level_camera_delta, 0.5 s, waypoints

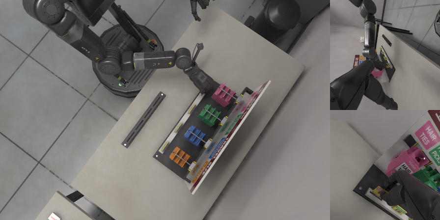R 197 1238 268, 13 96 -23, 80 -24 -55, 0, tips 15 38 124, 24 52 126, 6 53 125, -11 42 56, -22 42 51. L 180 1101 595, 53 75 -40, 60 0 80, 96, tips 15 12 123, 24 -106 124, 7 -107 125, -10 -40 65, -21 -39 59. Base. Camera 1302, 0 99 13, 100 0 0

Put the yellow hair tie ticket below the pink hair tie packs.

R501504499500500499500t501513496i498494497m500494497r500500500l500500500 L499500499500500500500t500499500i500500500m500500499r500500500l500500500 B500500500
